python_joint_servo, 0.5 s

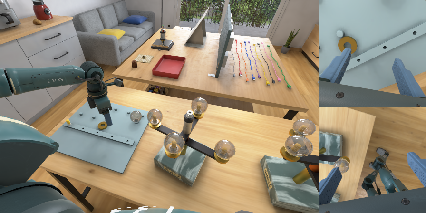R joints 161 85 -133 109 -76 114 -103, 330 -441 371, -1 -1 -100, -78 -62 1, 110. L joints 69 80 -84 99 -96 76 -12, 400 448 109, -1 -1 -100, -52 -85 1, 70. Torso joints 444. Base. Head 28 42. Camera 103 39 578, 66 35 -67, 47 -88 0
right.servo_j([2.802, 1.482, -2.328, 1.903, -1.322, 1.998, -1.806])
right.gripper.move(0.110)
left.servo_j([1.198, 1.389, -1.467, 1.727, -1.671, 1.325, -0.202])
left.gripper.move(0.070)
torso.move(0.444)
base.move(0.000, 0.000, 0.000)
head.move(0.488, 0.735)

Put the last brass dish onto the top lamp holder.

right.servo_j([2.804, 1.481, -2.327, 1.902, -1.320, 2.000, -1.806])
left.servo_j([1.205, 1.356, -1.576, 1.497, -1.628, 1.202, 0.096])
torso.move(0.443)
